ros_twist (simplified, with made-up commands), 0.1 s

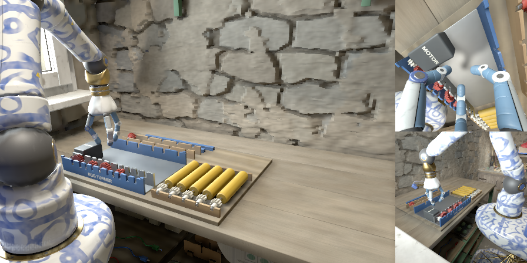R 441 206 91, -3 -6 -100, 50 -87 4, 43, tips 0 -29 147, 25 15 147, -25 15 146. Base. Camera -223 -541 433, 81 49 -32, 51 -86 -3

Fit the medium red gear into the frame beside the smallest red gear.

twist: {linear: {x: 0.227, y: 0.052, z: -0.005}, angular: {x: 0.11, y: -0.05, z: 0.00}}
gripper: {position: 0.044}
thumb: {thumb_x: 0.000, thumb_y: 0.000, thumb_z: 0.000}
index: {index_x: 0.000, index_y: 0.000, index_z: 0.000}
middle: {middle_x: 0.000, middle_y: 0.000, middle_z: 0.000}
cmd_vel: {linear: {x: 0.000, y: 0.000}, angular: {z: 0.00}}
